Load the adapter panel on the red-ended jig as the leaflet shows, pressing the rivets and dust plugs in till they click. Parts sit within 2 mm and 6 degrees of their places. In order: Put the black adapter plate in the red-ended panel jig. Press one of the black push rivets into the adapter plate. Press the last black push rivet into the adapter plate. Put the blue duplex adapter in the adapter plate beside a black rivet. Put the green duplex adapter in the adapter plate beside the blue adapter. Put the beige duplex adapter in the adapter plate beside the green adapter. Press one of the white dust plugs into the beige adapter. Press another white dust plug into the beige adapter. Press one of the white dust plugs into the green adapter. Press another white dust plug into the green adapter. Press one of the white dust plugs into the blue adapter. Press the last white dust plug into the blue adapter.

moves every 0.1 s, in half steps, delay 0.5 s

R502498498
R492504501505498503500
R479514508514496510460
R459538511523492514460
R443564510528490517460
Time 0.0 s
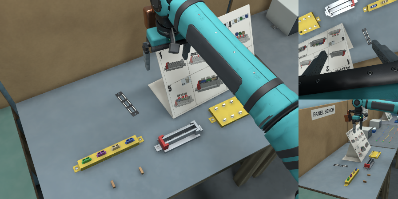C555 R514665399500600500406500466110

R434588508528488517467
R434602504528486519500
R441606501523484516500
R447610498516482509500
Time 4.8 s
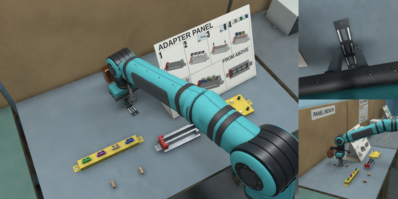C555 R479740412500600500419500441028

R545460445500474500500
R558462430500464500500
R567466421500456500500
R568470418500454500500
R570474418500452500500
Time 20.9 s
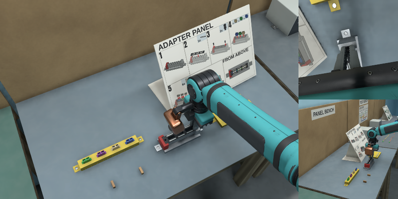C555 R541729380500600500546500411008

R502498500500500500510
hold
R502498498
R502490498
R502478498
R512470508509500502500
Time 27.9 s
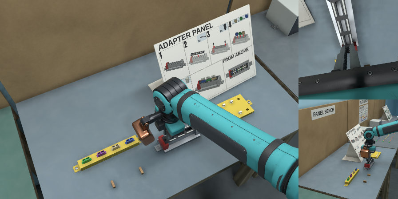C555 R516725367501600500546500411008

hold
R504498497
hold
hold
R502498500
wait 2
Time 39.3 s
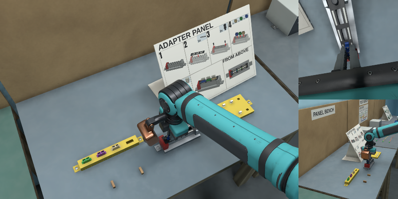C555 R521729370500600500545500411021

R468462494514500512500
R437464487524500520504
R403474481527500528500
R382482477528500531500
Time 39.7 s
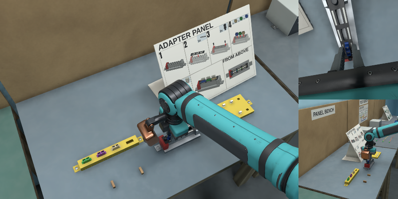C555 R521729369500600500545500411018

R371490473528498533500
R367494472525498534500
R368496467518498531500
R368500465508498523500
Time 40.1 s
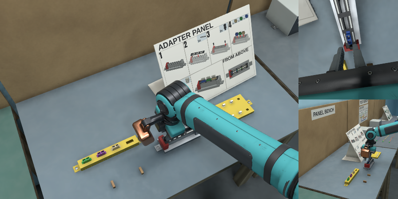C555 R511723368491599510545514412022

R371506463500498512500
R373510462490498502500
R377514461482498489500
R383518460476498478500
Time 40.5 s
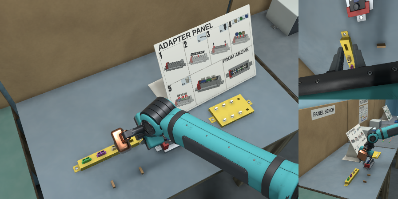C555 R489722363473593524541534415022

R391522461474498470500
R408524464473498466500
R434524471475500464500
R462520479477500465500
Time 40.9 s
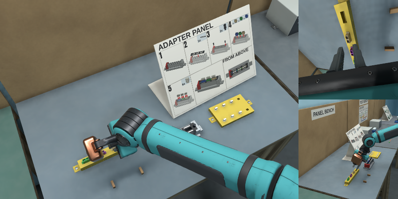C555 R467723357470593521540532414022

R483512487485500476500
hold
hold
hold
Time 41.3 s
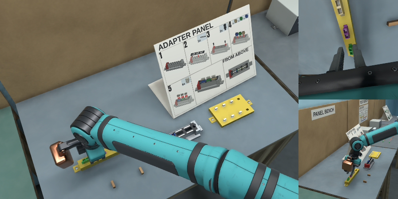C555 R450728351489599506545511411022

hold
hold
R502510502
R502522502
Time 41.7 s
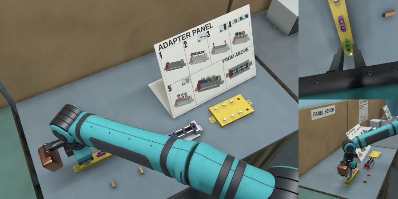C555 R448730349500600500546500411022

R502524502
R502518500
hold
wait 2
R502498500500500500478
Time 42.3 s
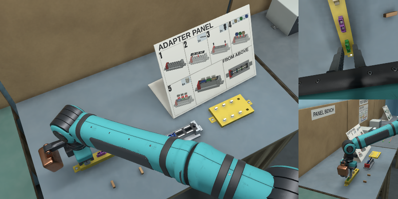C555 R448732349500600500546500411022

hold
hold
hold
hold
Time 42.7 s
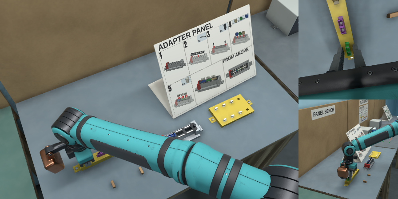C555 R448734349500600500546500411022

hold
hold
hold
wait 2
R502476498
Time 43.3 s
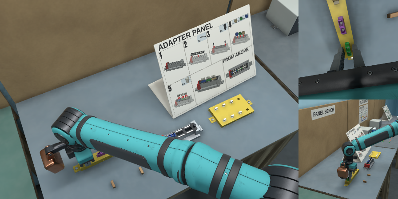C555 R448734349500600500546500411008

R506454499
R525440506
R551440513
R581446522
R605452528
R620460533
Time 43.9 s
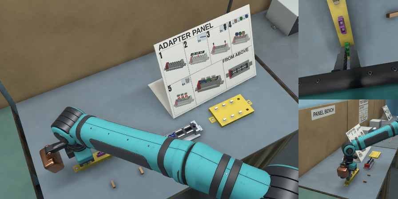C555 R448731349500600500546500411008

R624464534
R627470536
R627474536
R628480535
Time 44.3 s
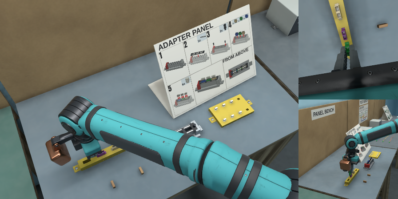C555 R459722353500600500546500411008

R630484535
R630488535
R630494535
R630500535
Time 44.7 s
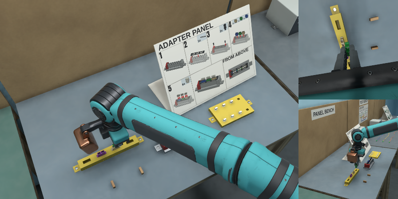C555 R481717359499600500546500411008

R628510535
R618522533
R603536530
R573542519
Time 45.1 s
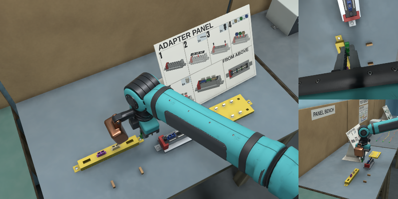C555 R505715367499600500546500411008

R543542511
R519528505
hold
hold
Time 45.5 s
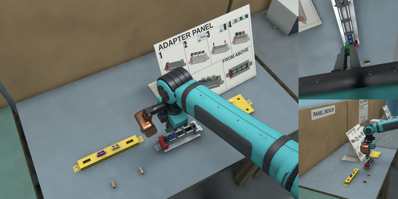C555 R523718372499600500546500411008

R502500498
hold
hold
hold
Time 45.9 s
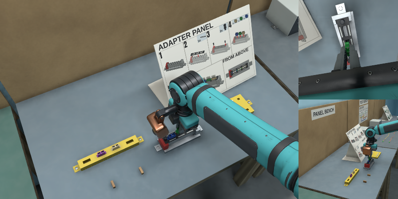C555 R528724374500600500546500411008

hold
R502500498
R502504498
R502508498
R500510500
R500510500
R500510500
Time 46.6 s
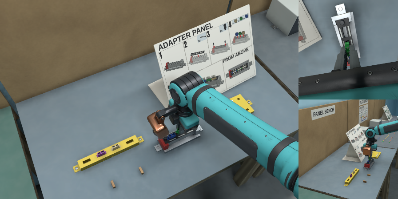C555 R528724374500600500546500411008

R502512498
R502512498
R502512498
R502512500
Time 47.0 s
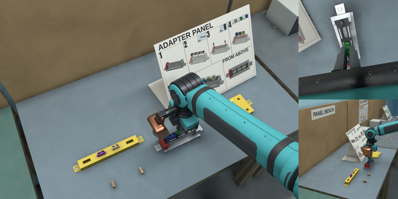C555 R528726374500600500546500411008

R502512500
R500512500
R500514498
R500498500
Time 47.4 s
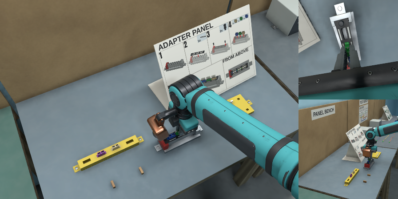C555 R528728374500600500546500411008

hold
hold
R502498498
hold
hold
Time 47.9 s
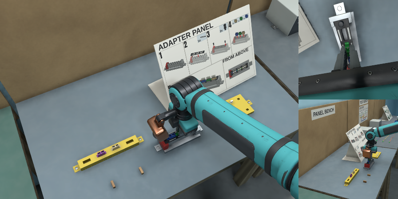C555 R528729374500600500546500411008

R502498498500500500514
R502498498500500500510
hold
hold
hold
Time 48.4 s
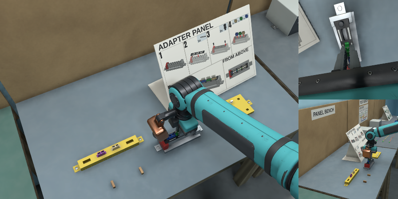C555 R528729374500600500546500411008

R500488500
R500474498
R481464497509500506500
R457462496521500514504
R423468492529500523500
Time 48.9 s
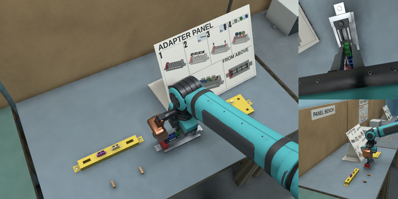C555 R528729374500600500546500411018

R398478486531500527500
R383488485530500531500
R377494482530500533500
R378498480521500529500
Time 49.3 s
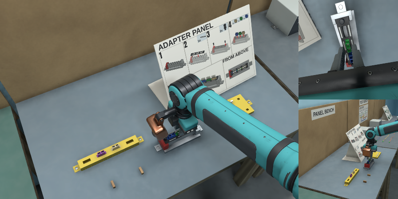C555 R525725374497600505546505411022

R380502475510498521500
R384508475493498505500
R387514472480498489500
R395522470472498479500
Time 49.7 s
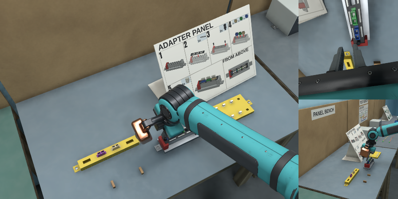C555 R504722371479595524542531415022

R405526471470498471500
R430526474470500469500
R455524478472500467500
R479516486479500475500
